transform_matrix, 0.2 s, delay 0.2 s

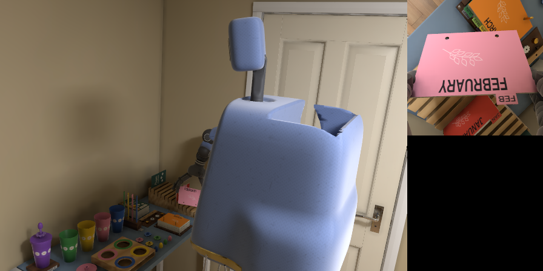R 685 -661 161, 21 22 -95, 67 68 30, 147, tips 0 -86 175, 15 74 177, -15 94 176. Base. Camera -346 992 1034, 48 -84 -26, -86 -51 6
matrix: -0.714 0.667 0.214 0.685 0.701 0.680 0.216 -0.661 -0.001 0.304 -0.953 0.161; gripper: 0.147; thumb: 0.000 -0.086 0.175; index: 0.015 0.074 0.177; middle: -0.015 0.094 0.176
base: 0.000 0.000 0.000

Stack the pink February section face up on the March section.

matrix: -0.433 0.901 0.026 0.683 0.821 0.383 0.423 -0.605 0.371 0.205 -0.906 0.142; gripper: 0.132; thumb: 0.000 -0.074 0.178; index: 0.015 0.056 0.179; middle: -0.015 0.094 0.177
